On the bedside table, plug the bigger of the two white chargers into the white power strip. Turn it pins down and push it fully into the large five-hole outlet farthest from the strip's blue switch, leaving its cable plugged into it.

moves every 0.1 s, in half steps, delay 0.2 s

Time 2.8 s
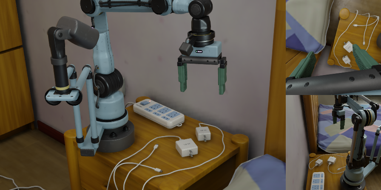C525 R534627537503600494406505535094

hold
R499506504
R497516510497498500500
R494534523494492501500
R489554535490486502478
R485572547485478503500
R484582554480472502500
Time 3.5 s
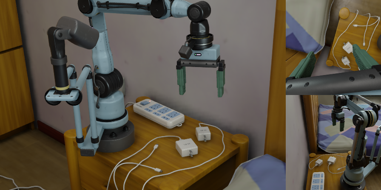C525 R533631540503600491405505532088

R485586555476466504500
R484588557473462504500
R484586554473462504500
R484586557472460503500
R484586557473462504500
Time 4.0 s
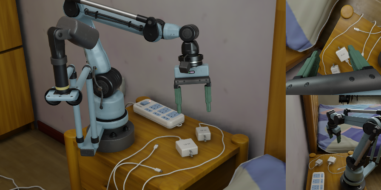C525 R529652553505596473400506505072

R486586558476466504500
R487580554482472503500
R487570547486478501500
R491552536490486502500
R492536525496492502500
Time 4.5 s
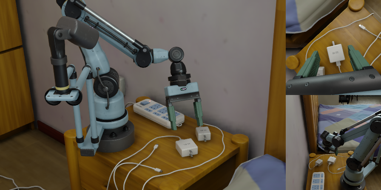C525 R525672566513589456403502475072

R497518513
R498508506
R499502502500500500500
hold
R500500500
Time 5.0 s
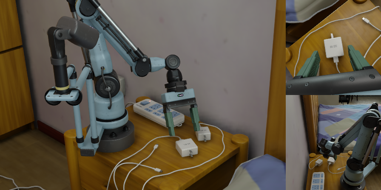C525 R524679571514588454404500470072

R502502501
R503508500
R501518498
R503528497
R501536496
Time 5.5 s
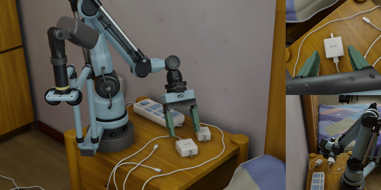C525 R524679571515587454405500470072

R501536496
R500532497
R498522499
R498514499
R500508500
